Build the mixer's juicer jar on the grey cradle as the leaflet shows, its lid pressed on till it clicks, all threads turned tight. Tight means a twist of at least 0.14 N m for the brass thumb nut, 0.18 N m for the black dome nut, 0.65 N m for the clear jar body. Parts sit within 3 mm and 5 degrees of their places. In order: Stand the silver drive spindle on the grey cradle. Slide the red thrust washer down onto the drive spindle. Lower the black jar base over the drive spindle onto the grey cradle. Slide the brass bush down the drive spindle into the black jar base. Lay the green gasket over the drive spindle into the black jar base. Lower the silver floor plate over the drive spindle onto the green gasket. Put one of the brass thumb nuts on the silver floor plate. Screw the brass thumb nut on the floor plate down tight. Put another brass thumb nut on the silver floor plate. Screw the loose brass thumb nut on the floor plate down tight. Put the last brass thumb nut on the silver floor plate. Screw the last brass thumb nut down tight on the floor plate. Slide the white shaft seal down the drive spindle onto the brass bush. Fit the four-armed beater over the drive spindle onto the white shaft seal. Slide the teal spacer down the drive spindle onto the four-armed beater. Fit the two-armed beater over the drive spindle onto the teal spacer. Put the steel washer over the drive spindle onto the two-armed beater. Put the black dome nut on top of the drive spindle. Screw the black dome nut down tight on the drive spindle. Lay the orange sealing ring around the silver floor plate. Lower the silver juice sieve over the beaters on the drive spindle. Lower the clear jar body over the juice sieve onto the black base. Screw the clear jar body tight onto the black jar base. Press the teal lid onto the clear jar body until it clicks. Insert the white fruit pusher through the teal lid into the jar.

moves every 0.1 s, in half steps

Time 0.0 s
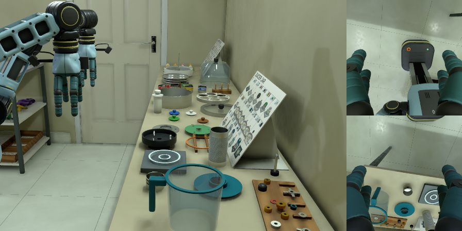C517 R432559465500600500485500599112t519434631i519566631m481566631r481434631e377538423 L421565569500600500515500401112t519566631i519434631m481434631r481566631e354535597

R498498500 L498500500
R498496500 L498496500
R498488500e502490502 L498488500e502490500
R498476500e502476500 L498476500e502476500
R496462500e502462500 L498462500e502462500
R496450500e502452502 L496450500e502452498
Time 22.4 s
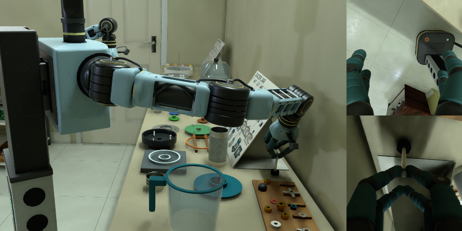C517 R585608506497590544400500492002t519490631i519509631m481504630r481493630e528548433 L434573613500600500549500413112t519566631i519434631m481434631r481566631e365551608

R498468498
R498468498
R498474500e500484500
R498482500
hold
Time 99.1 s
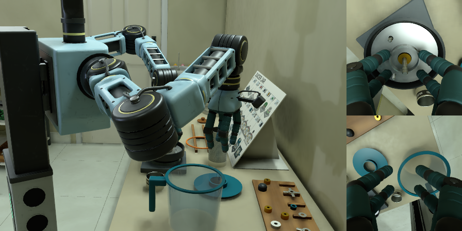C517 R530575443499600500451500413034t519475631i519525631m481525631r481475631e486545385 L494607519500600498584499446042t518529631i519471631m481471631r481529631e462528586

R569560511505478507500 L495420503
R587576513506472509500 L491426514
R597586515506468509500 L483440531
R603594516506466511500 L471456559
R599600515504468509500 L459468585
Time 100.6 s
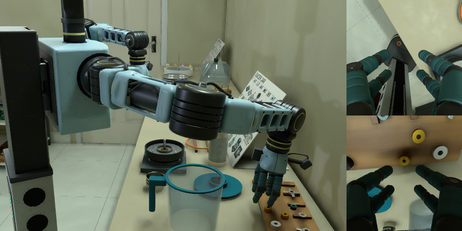C517 R559614447485599503481500402034t519475631i519525631m481525631r481475631e508543399 L466582573502600499584498446042t518529631i519471631m481471631r481529631e404527619

L405476617
L404476614
L402476614
R498500500 L402478612
L406480605
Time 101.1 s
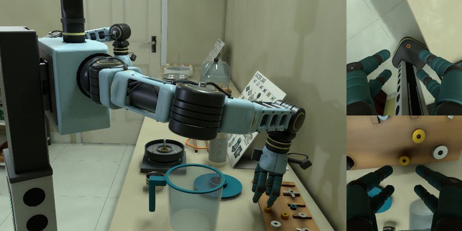C517 R559614447485599503481500402034t519475631i519525631m481525631r481475631e508543399 L447577596502600499584498446042t518529631i519471631m481471631r481529631e374540614

L414482594e430550456
L431484575e450542467
L447488558
L463492539
L474494525
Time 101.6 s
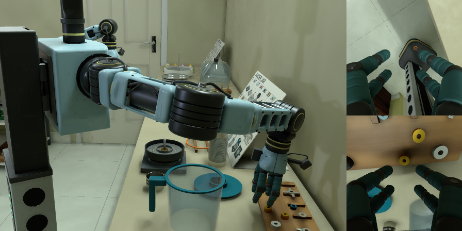C517 R559614447485599503481500402034t519475631i519525631m481525631r481475631e508543399 L434574611501600499584499446042t518529631i519471631m481471631r481529631e363549607

R498498500 L485496513
hold
hold
L498500502
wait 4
R498500498
hold
hold
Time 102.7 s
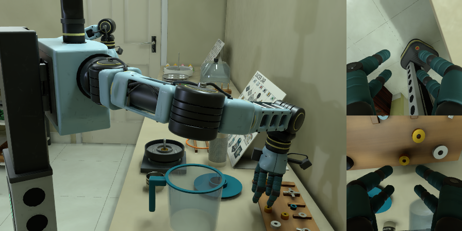C517 R559614447485599503481500402034t519475631i519525631m481525631r481475631e508543399 L433574613500600500584500446042t518529631i519471631m481471631r481529631e362549607

R500512498
R500526498
R498534498e511498506
R498534500
R498526500
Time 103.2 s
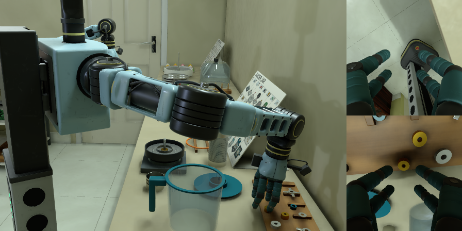C517 R559618447485599503481500402034t519475631i519525631m481525631r481475631e509543400 L433574613500600500584500446042t518529631i519471631m481471631r481529631e362549607

R498520500
R498512500
hold
hold
Rt500505500i500494500m500494500r500506500
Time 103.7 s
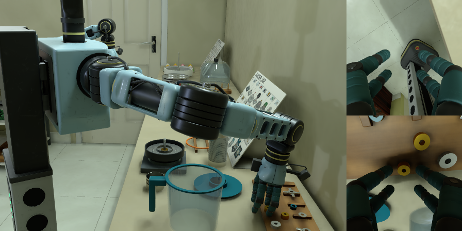C517 R559621447485599503481500402034t519475631i519525631m481525631r481475631e510543400 L433574613500600500584500446042t518529631i519471631m481471631r481529631e362549607

hold
Rm500494500r500506500
Rt500505500i500494500m500494500r500506500
Ri500494500m500494500r500506500
Rt500504500i500494500m500494500r500506500
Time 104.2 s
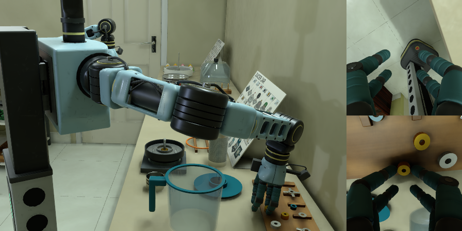C517 R559621447485599503481500402019t519482631i519517631m481516631r481483631e510543400 L433574613500600500584500446042t518529631i519471631m481471631r481529631e362549607

Rt500500501i500497500m500494500r500506500
Ri500500499m500494500r500506500
Rm500494500r500506500
Rt500500499m500494499r500506499
Ri500499500m500495500r500506500
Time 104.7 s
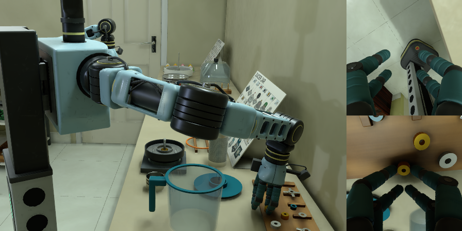C517 R559621447485599503481500402019t519482632i519517631m481508631r481492631e510543400 L433574613500600500584500446042t518529631i519471631m481471631r481529631e362549607

Rt500506498i500494498m500495497r500505497
Rt500510497i500487496m500490495r500510495
Rt500513496i500483493m500485492r500514492
Ri500483493
R498492498
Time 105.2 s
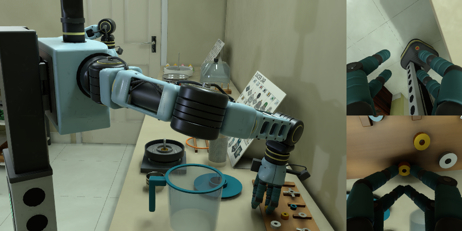C517 R559621447485599503481500402014t519485631i519515631m481505630r481494630e510543400 L433574613500600500584500446042t518529631i519471631m481471631r481529631e362549607

R498484498i500483493
R498474500
R500468500
R500468500
R500474500
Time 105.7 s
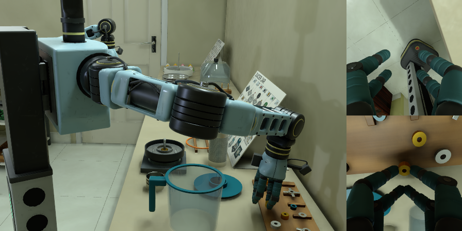C517 R559617447485599503481500402014t519485631i519515631m481505630r481494630e509543400 L433574613500600500584500446042t518529631i519471631m481471631r481529631e362549607

R498482500
hold
hold
R498498500
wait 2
R498482500
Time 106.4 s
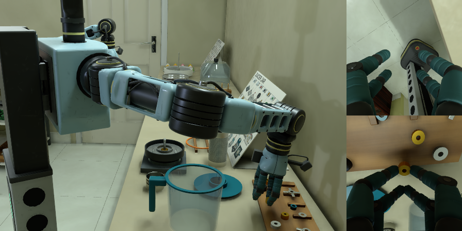C517 R559615447485599503481500402014t519485631i519515631m481505630r481494630e508543399 L433574613500600500584500446042t518529631i519471631m481471631r481529631e362549607

R496462501500498500500
R488438510500494500500
R475426519500490500500
R453432537498482500500
R433444553498472500500
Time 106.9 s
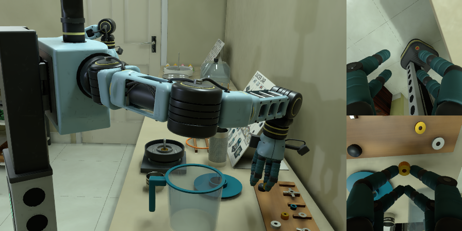C517 R557605449486599503484500401014t519485631i519515631m481505630r481494630e507541398 L433574613500600500584500446042t518529631i519471631m481471631r481529631e362549607

R414466569498464502500
R401482581500458502500
R393492588500454502500
R389498589500454502500
R387500590500452502500e535490536 Le500498500
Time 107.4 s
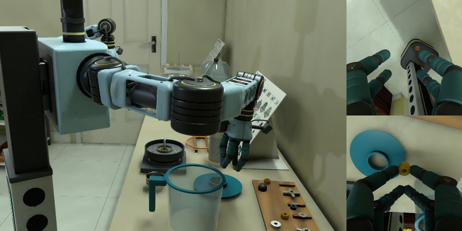C517 R538600465486599497514499401014t519485631i519515631m481505630r481494630e509541400 L433574613500600500584500446042t518529631i519471631m481471631r481529631e362549607

R385500590500454502500e543486548
R385500590500454502500
R385500588500454502500
R385500588502452502500
R385500588502452502500
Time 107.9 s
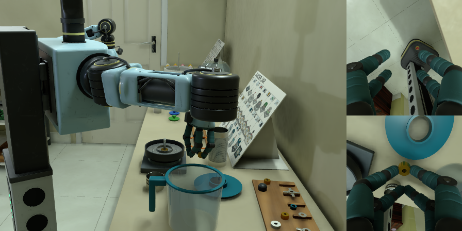C517 R515600483488599491545497411014t519485631i519515631m481505630r481494630e519538412 L432574613500600500584500446042t518529631i519471631m481471631r481529631e362549607

R385500588502452502500
R385500588502454502500e551488634
R386500586502454502500e541486644
R389500581502456502500
R401502571502462502500
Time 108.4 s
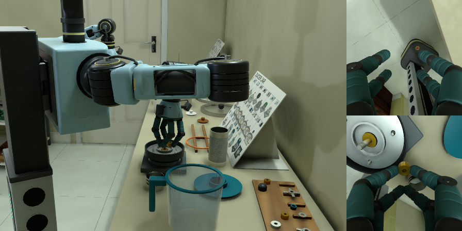C517 R493600501491599488571497430014t519485631i519515631m481505630r481494630e529536439 L432574613500600500584500446042t518529631i519471631m481471631r481529631e362549607

R418506558502468502500
R442518541502478502500
R462526525502486502500
R481528510
R491524502
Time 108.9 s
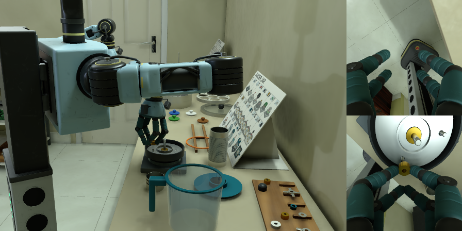C517 R482603510493599486581498442014t519485631i519515631m481505630r481494630e530537455 L432574613500600500584500446042t518529631i519471631m481471631r481529631e362549607

R496516499
hold
hold
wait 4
R501498496
hold
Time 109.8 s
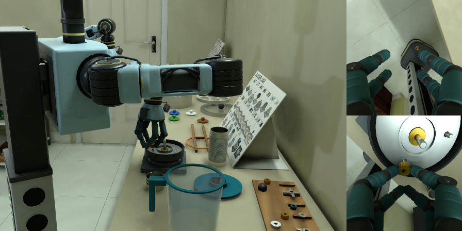C517 R481605510492599487581499442014t519485631i519515631m481505630r481494630e530538456 L432574613500600500584500446042t518529631i519471631m481471631r481529631e362549607

hold
hold
R501506496502500500500
R501512496502500502500
R501516496
